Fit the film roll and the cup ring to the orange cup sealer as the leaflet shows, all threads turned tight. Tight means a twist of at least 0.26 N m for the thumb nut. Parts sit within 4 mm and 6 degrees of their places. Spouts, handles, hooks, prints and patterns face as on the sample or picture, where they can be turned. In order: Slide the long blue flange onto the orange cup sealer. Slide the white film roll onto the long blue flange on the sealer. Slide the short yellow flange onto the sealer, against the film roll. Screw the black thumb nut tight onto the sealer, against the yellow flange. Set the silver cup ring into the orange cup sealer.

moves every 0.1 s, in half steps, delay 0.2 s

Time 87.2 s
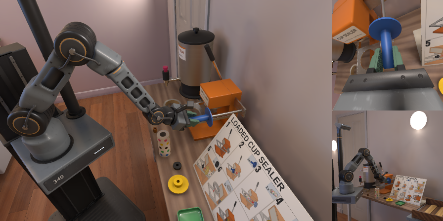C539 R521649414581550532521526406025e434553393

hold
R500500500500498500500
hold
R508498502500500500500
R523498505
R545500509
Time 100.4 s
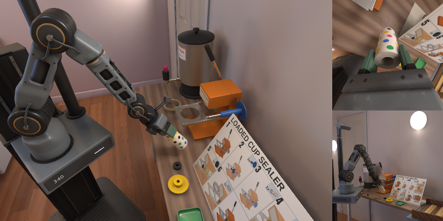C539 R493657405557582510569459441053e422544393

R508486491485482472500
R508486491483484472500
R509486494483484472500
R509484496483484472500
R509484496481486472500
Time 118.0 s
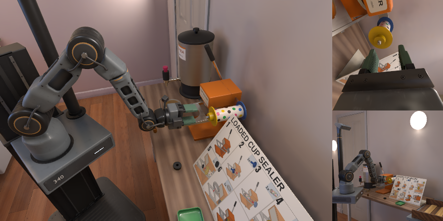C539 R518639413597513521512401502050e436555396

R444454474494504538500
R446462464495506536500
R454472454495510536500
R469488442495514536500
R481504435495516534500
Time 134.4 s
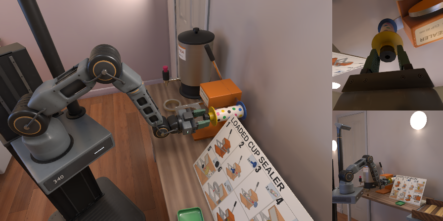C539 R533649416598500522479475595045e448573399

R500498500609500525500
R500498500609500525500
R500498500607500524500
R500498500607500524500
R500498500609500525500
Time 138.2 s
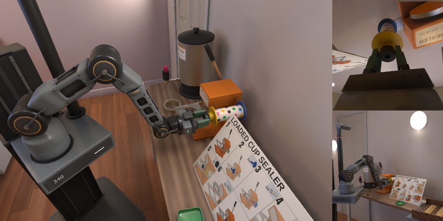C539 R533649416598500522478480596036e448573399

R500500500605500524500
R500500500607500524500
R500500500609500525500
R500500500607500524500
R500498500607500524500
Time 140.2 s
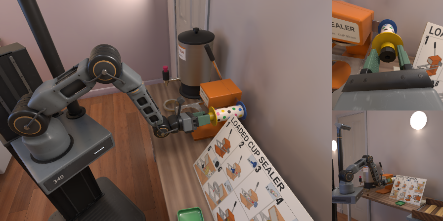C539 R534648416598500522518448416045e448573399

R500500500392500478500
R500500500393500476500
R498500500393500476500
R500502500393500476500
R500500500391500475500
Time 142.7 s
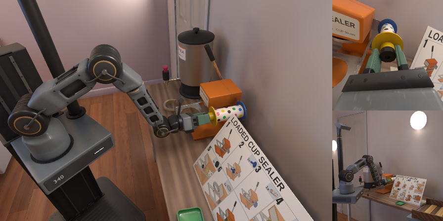C539 R534649416598500521519458411037e448573399

R500500500549500510500
R498500500523498505500
hold
R500500498500500500500
hold
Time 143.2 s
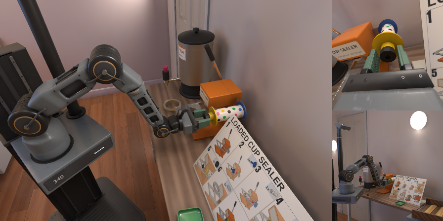C539 R534648416598500522522510403045e448573399

R500500500
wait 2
R500500500455500491500
R500500500410500479500
R500498500393500476500
R500500500393500476500
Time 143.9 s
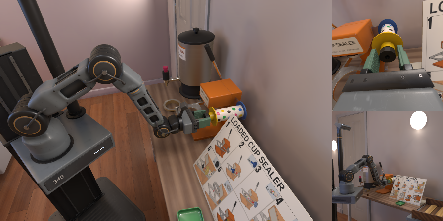C539 R534649416598500522522487403045e448573399

R500500500393500476500
R500500500393502476500
R500500500391502475500
R498500502391500475500
R500500500393500476500
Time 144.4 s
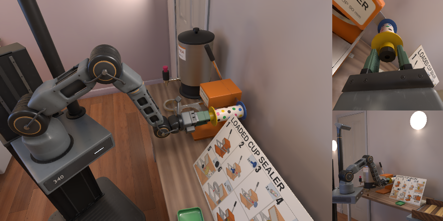C539 R534648416598500521508408462045e448573399

R500500500393500476500
R500500500393500476500
R500500500393500476500
R500500500391500475500
R500500500397500476488
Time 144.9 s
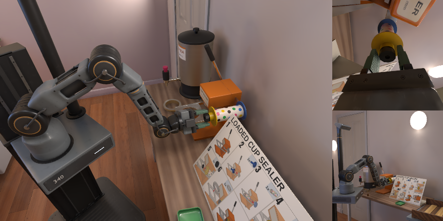C539 R534649416598500522487419558045e448573399

R500500500422500482500
R500500498459500491500
R500500500523500505500
R500500500578500518500
R500500500603500524500
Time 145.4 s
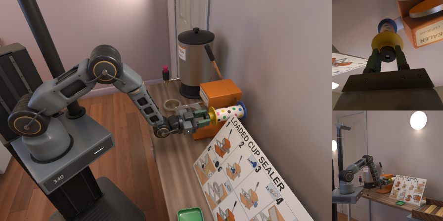C539 R534649416598500522479473594036e448573399

R500500500609500525500
R500498500609500525500
R500498500607500524500
R500498500607500524500
R500498500605500524500
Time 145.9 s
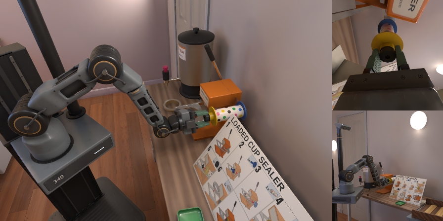C539 R534649416598500522493405530036e448573399

R500498500586500520500
R500498500568500516500
R500498500561500513500
R500498500559500512500
R500498500559500512495
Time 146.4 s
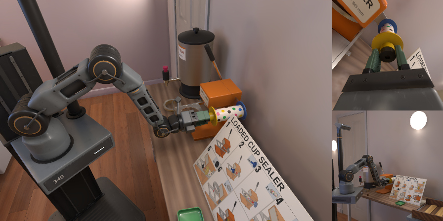C539 R534649416598500521510411456038e448573399

R500500498557500512500
R500500498557500512500
R500500498558500514500
R500498500559500512500
R500498500559500512500
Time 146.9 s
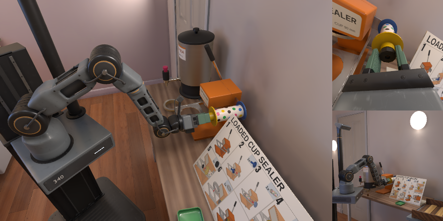C539 R534649416598500522518443420038e448573399

R500500498559500512500
R500500498557500512510
R500500500552500513509
R500500500543500511500
R500500500490500498500
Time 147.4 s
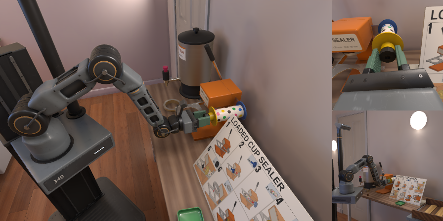C539 R534648416598500522522490403037e448573399

R500500500434500484500
R498500500406500478500
R498500500401500477500
R500500500399500477500
R500500500397500476500
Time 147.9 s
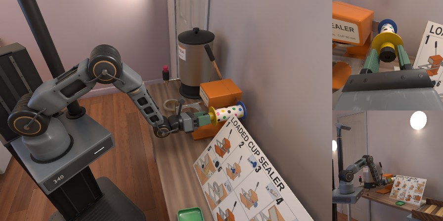C539 R534649416598500522519451415045e448573399

R500500500397500476500
R500500500404500478488
R500500500439500487500
R500500500475500495500
hold
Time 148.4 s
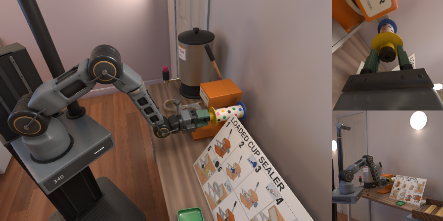C539 R534649416598500522502401488045e448573399

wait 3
R500500500500500500497
hold
hold
R500498500522500504500
R500498500545500509500
R500500500492500498500
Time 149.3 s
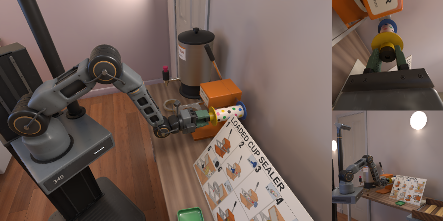C539 R534649416598500522501400494035e448573399

hold
hold
hold
hold
R500500500510500502492
R500500500518500504500
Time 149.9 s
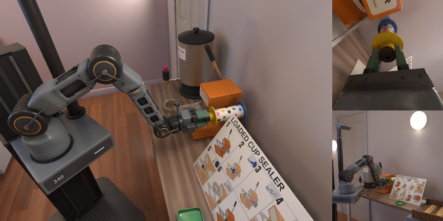C539 R534649416598500522502400492035e448573399

R500500500520500504500
R500500498518500504500
R500500498516500503500
hold
hold
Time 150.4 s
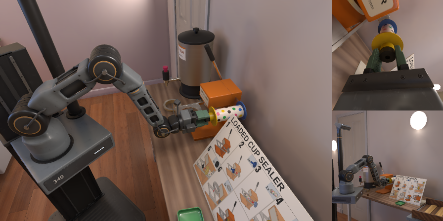C539 R534649416598500522503401484035e448573399

R500500500510500502516
hold
hold
hold
R500500500504500501500
hold
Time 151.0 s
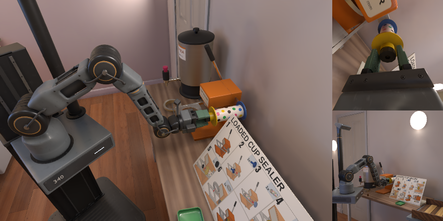C539 R534649416598500522504402481047e448573399

hold
hold
R484498497
R465496499
R448486514499496504500
R436476534500490510500
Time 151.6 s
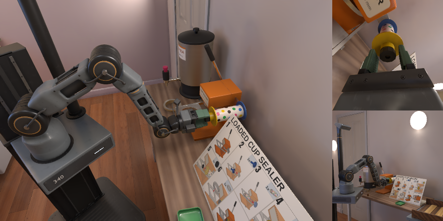C539 R534649416598500522505402479051e448573399

R433466549498488520500
R435464558496486528500
R446468562493486531500
R458476563493486533500
R470480567491488535500
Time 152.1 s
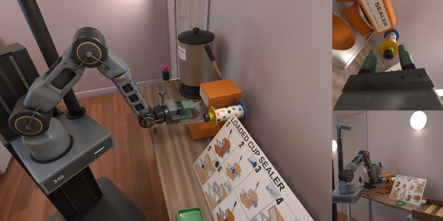C539 R516642426595513530519404481051e437558402

R479486569491488535500
R491492574491488535500
R495498574489488534500
R491506574487488534500
R483514572487490532500
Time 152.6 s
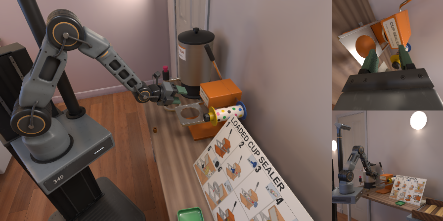C539 R509637444581544538550414492051e423547405

R477522569485490532500
R474526568485490534483
R470528565483490533500
R466530564483490531500
R462534564481492531500
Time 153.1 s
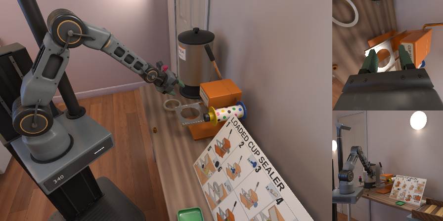C539 R505642463560571537574434508051e422549412

R461538561481492531500
R464542556479492530500
R467548550479494530500
R470554545478496528500
R471562541478496528500
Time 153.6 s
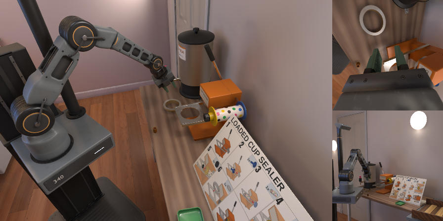C539 R495651480533591526589461525034e425557424

R475568534478498528500
R481574525479498524500
R484584519482500519500
R487590514487500516500
R494574507492500509500
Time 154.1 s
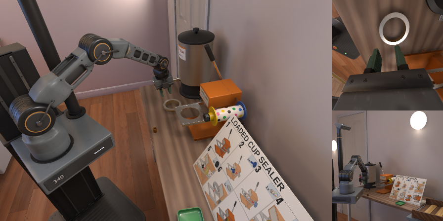C539 R488669490508599506594490532034e431578436

R498552502497500504500
R498524500
R500508500
hold
hold
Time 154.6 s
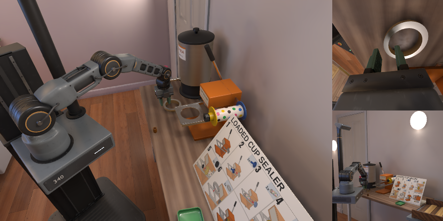C539 R486685492500600499595500532034e434594441

R498514500
R496530499500500500487
R498536500
R500528500
R498516500
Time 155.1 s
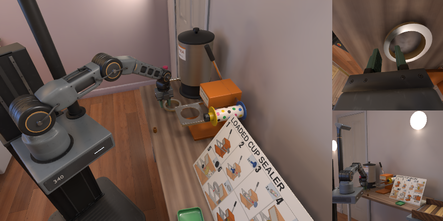C539 R486690492500600499595500532034e434597441

hold
R500500500
R500500500500500500488
hold
hold
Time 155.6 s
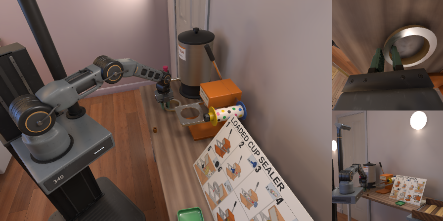C539 R486693493500600499595500532017e434600441

hold
R500500500500500500494
R500500500500500500504
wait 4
R500480498
R501458494
R504428482500506498500
R503408466500512498500
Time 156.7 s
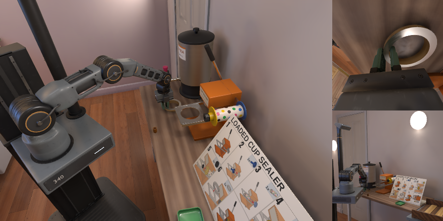C539 R486692492500600499595501532015e434599441

R505398456500518500500
R506400450500522500500
R506406444500524500500
R507418436500526500500
R507440428500526500500
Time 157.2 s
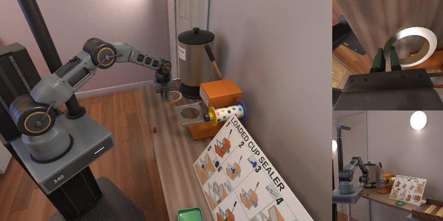C539 R487669483500600500598500520015e433577434

R508462424500526498500
R512482421500528498500
R519498420500528500500
R535504428500528500500
R551502443498528500500
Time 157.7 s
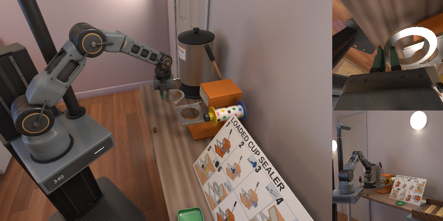C539 R489655464500600500600500496015e430561422

R567504461498524498500
R571510474500520498500
R554518485500512498500
R530524492500506498500
R511516498
